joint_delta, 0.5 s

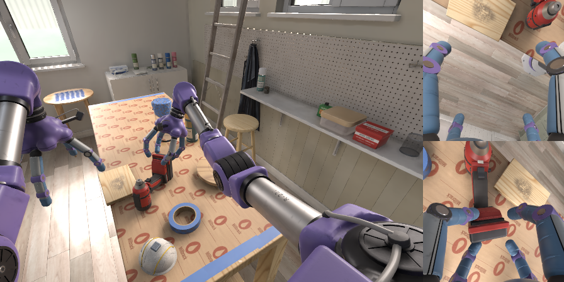R joints 63 16 44 91 -139 63, 764 -320 1037, 4 48 -88, 98 -19 -6, 80, tips 0 -50 179, 49 0 179, 0 49 179, -49 0 179. L joints 75 -21 40 62 -157 151, 737 6 1139, 0 0 -100, -42 -91 0, 195, tips 0 110 179, 110 0 179, 0 -110 179, -110 0 179. Camera 89 -55 1551, 66 -52 -54, -62 -78 0

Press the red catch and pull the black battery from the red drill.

R490501509489511483476t500505500i489500500m500490500r510500500 L502500495494508494500
